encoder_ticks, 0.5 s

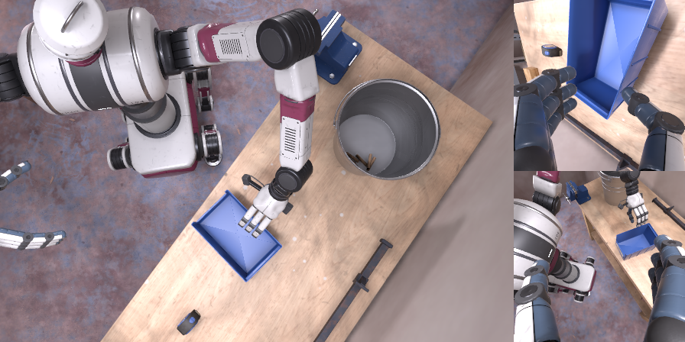R joints 145 33 74 73 -7 -90 36, 419 -66 1461, -24 73 -64, 95 30 -1, 126, tips 0 -75 145, 23 74 147, 0 74 147, -23 74 147. L joints 164 36 -12 115 16 -28 -88, 510 333 1075, 40 -45 -80, -56 57 -60, 57, tips 0 38 145, 23 -37 146, 0 -37 147, -23 -37 147. Torso joints 238. Camera 508 328 2251, -11 2 -99, 15 99 1
3702,2425,2890,2876,1964,1027,2457,126,0,-75,145,23,74,147,0,74,147,-23,74,147,3915,2456,1907,3352,2235,1732,1045,57,0,38,145,23,-37,146,0,-37,147,-23,-37,147,238

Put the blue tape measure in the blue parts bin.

3702,2425,2890,2876,1964,1027,2458,126,0,-75,145,23,74,147,0,74,147,-23,74,147,3794,2334,1995,3248,2399,1694,1252,57,0,39,145,23,-36,146,0,-37,147,-23,-37,147,238
